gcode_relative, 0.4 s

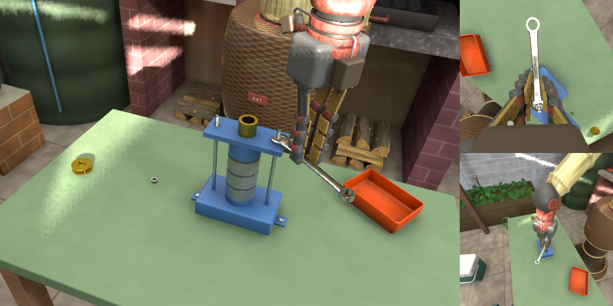R 624 237 206, 0 -1 -100, 85 -53 0, 13. Camera 1091 317 547, -72 -31 -62, -44 89 6

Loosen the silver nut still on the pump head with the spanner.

G91 G1 X-8.6 Y3.7 Z0.2 A0.3 B0.2 C7.4 S0.0
